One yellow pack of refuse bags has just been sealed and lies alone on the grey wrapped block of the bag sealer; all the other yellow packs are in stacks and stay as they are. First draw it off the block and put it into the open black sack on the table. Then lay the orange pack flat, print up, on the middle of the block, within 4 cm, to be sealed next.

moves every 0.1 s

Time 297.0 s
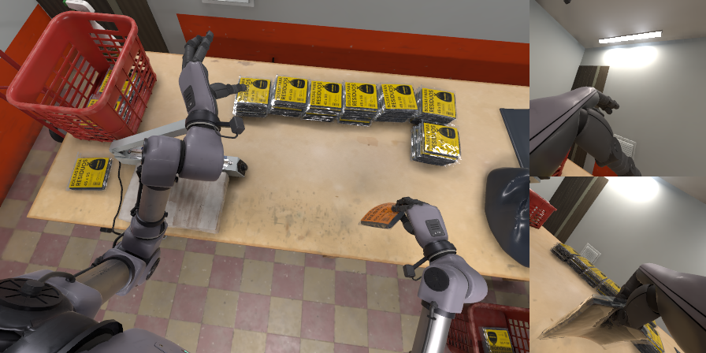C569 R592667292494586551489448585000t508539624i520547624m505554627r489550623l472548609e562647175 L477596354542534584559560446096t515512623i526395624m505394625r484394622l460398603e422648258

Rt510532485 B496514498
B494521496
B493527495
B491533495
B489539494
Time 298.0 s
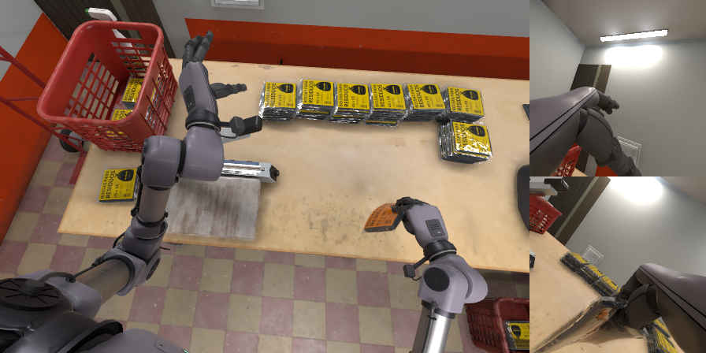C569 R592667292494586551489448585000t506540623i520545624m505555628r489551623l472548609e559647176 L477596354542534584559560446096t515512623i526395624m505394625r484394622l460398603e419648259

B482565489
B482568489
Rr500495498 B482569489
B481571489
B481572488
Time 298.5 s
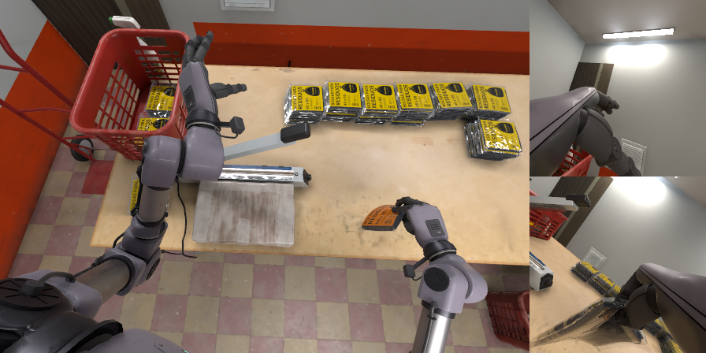C569 R592667292494586551489448585000t505541623i520544624m505556628r489548622l472548609e562647175 L477596354542534584559560446096t515512623i526395624m505394625r484394622l460398603e422648258

B481573488
B481572488
B480572488
B480572488
B481571489
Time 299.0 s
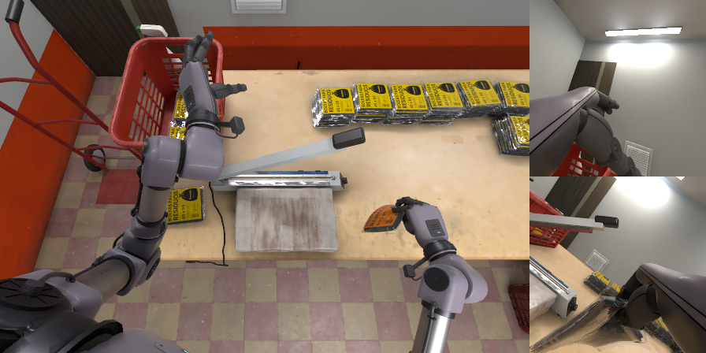C569 R592667292494586551489448585000t505541623i520544623m505556629r489548622l472548609e562647175 L477596354542534584559560446096t515512623i526395624m505394625r484394622l460398603e422648258

B482569489
B482566489
B483562490
B484559491
B485556491
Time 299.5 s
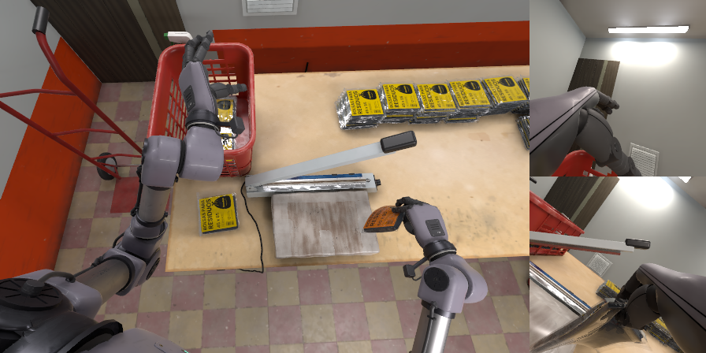C569 R592667292494586551489448585000t505542623i520543623m505556629r489548622l472548609e562647175 L477597354542534584559560446096t515512623i526395624m505394625r484394622l460398603e422648258

B486550492
B488546492
B489542493
B490536494
B491530495
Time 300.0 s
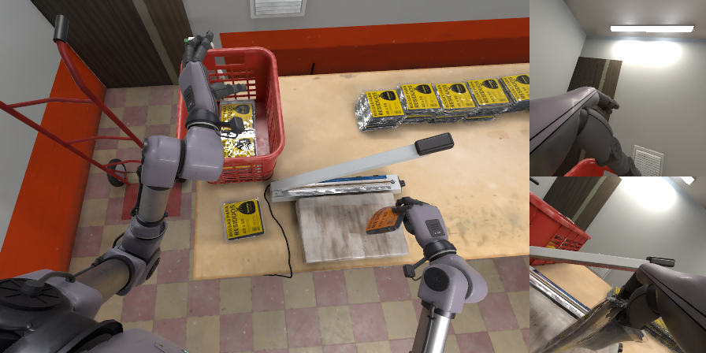C569 R592667292494586551489448585000t505542623i520543623m505556629r489548622l472548609e562647175 L477596354542534584559560446096t515512623i526395624m505394625r484394622l460398603e422648258

Ri499489494 B493524496
B495518497
B497512498
hold
hold
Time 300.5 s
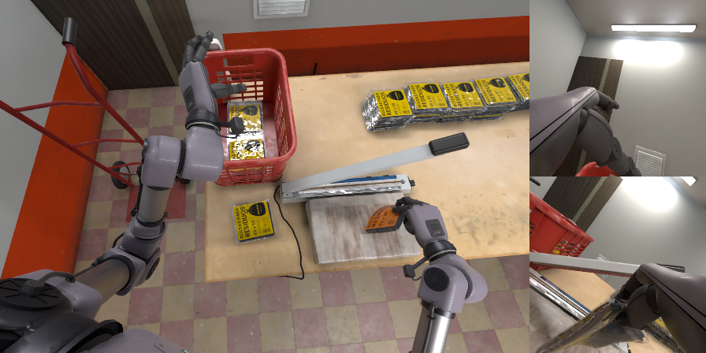C569 R592667292494586551489448585000t504542622i520543623m505556629r489548622l472548609e562647175 L477596354542534584559560446096t515512623i526395624m505394625r484394622l460398603e422648258

hold
hold
hold
hold
Rt514529487
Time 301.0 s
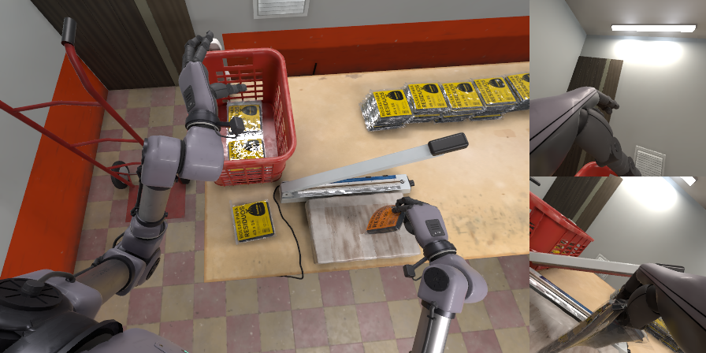C569 R592667292494586551489448585000t504542622i520542623m505556629r489547622l472548609e562647175 L477596354542534584559560446096t515512623i526395624m505394625r484394622l460398603e422648258

hold
hold
hold
hold
hold
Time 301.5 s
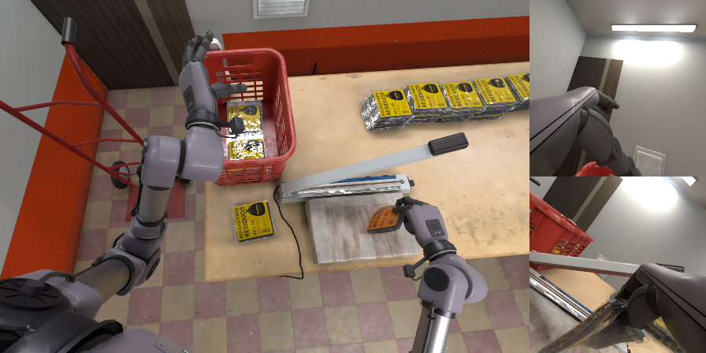C569 R592667292494586551489448585000t504542622i520542622m505556629r489547622l472548609e562647175 L477596354542534584559560446096t515512623i526395624m505394625r484394622l460398603e422648258

hold
hold
hold
R492504500501500500500
R484510501503500501500
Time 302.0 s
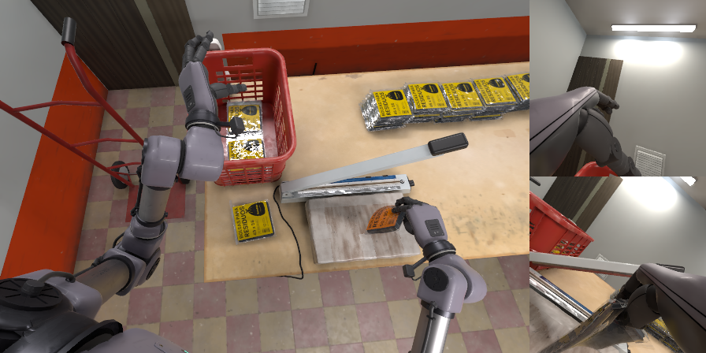C569 R591667292494585552489448585000t504542622i520542622m505556629r489547622l472548609e561647175 L477596354542534584559560446096t515512623i526395624m505394625r484394622l460398603e422648258

R478519499505500501500
R478525495507500501500
R486531490507500501500
R494533486507500501500
R500532484506500501500
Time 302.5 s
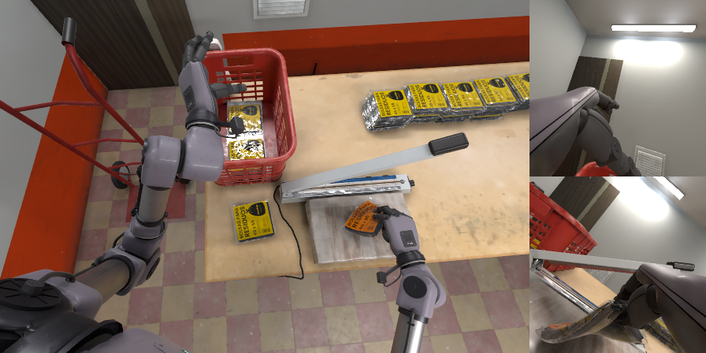C569 R582681289493579561490438578000t504542622i520542622m505556628r489547622l472548609e553648170 L477596354542534584559560446096t515512623i526395624m505394625r484394622l460398603e422648258

R501529484505500501500
R502526485505499501500
R502524486504499501500
R502520487504500501500
R501516490
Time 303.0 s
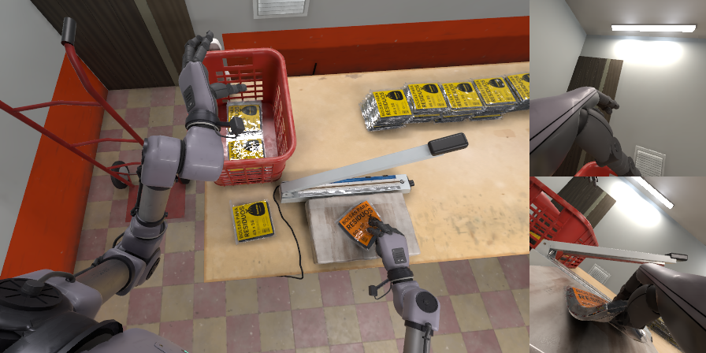C569 R583694282492573568491432572000t504542622i520542622m505556628r489546622l472548609e559645164 L477596354542534584559560446096t515512623i526395624m505394625r484394622l460398603e422648258

R500509494502500500500
hold
hold
hold
hold
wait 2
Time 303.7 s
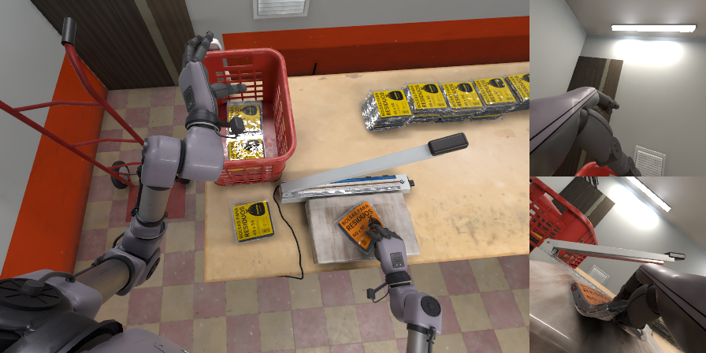C569 R583696280492572569491430571000t504542622i520542622m505556628r489546621l472548609e560645164 L477596354542534584559560446096t515512623i526395624m505394625r484394622l460398603e422648258

Rt514526489i499492496m500486493r500498499l500501500
Rt512513496i500502500m500493495r500504500l499506501
Rt511498501i501512502m500502497r499510501l498508501
Rt510492502m500504498r499513500l498512501
Rt510492501i501514501m500503498l499507500
Rt506494500i501511500l499504499
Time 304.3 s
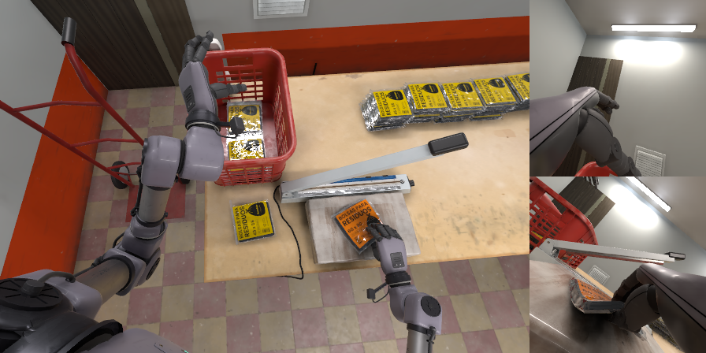C569 R583696280492572569491430571010t515534624i521558625m505559625r488559621l469560610e560645164 L477596354542534584559560446096t515512623i526395624m505394625r484394622l460398603e422648258

Rt504497500i501506501
Ri500500501
Rt501495500i500502500m500505500r500505500l499505500
R500499500t500494500i500503500
R500498498t499495500l499504500
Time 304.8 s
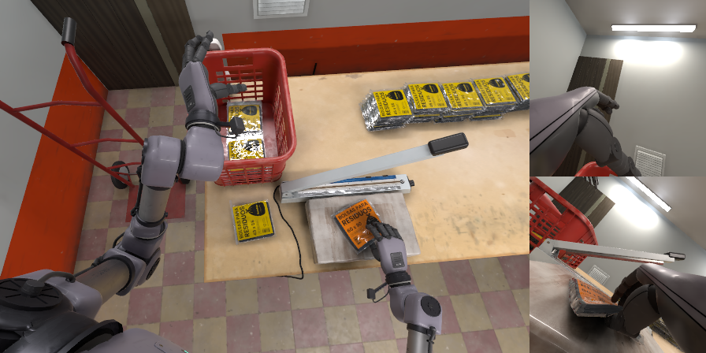C569 R583696280492572569491430571023t518527624i522564625m505564625r488564621l468565609e560645164 L477596354542534584559560446096t515512623i526395624m505394625r484394622l460398603e422648258

R501498497t498494499i500505500m500505500r500505500l499505500
R501498493t498496500
R501496487t498493500i501506500m500506500r499506500l499506500
R501493478499500500500t498496500i500503500m500503500r500503500l499503500
R502490471497500500500t499496500i500505500m500505500r500505500l499505500
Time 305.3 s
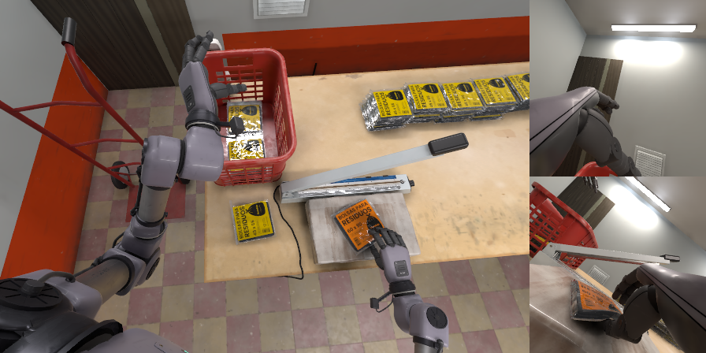C569 R583694275492572569491431572036t515519624i523571625m505570625r487571622l467571609e562642157 L477596354543534584559560446096t515512623i526395624m505394625r484394622l460398603e422648258

R503484467494500500500t499500500
R503474468492500499500t500497500i501506500m500506500r499506500l499506500
R503464471491499498500t500494500i501508500m500508500r499508500l498507500
R502457477491499499500t500491500i501510500m500510500r499510500l498509500
R501454483492500499500t500492500i501508500m500508500r499508500l499505500
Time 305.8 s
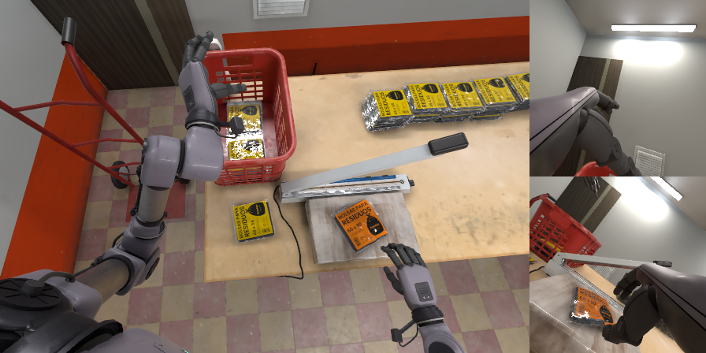C569 R585677258492582556489443582056t515511624i524582625m505582625r486583622l464583609e572626138 L477596354543534584559560446096t515512623i526395624m505394625r484394622l460398603e422648258

R501458487493501499500
R500467490495501499500l500502500
R500476493496500499500
R500485496
Rl500501500
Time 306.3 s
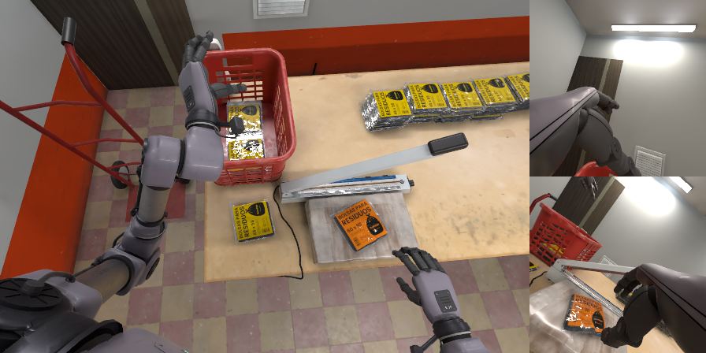C569 R585664253493587549489450586062t515508624i524585625m505585625r486586622l464585609e581612131 L477596354543534584559560446096t515512623i526395624m505394625r484394622l460398603e422648258

hold
hold
R501500500
hold
hold
hold
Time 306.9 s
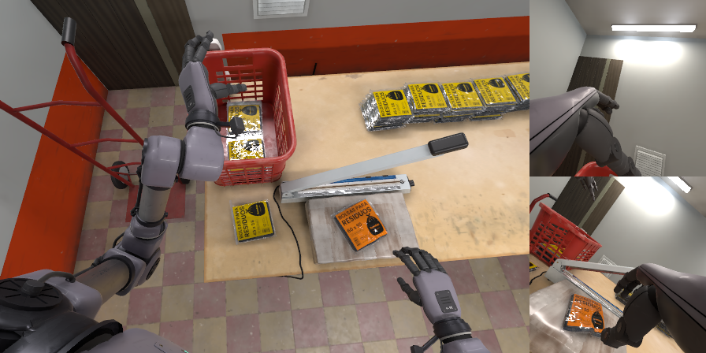C569 R585664253493586550489450586062t515508624i524585625m505585625r486586622l464586609e581612131 L477596354542534584559560446096t515512623i526395624m505394625r484394622l460398603e422648258

hold
hold
hold
hold
hold
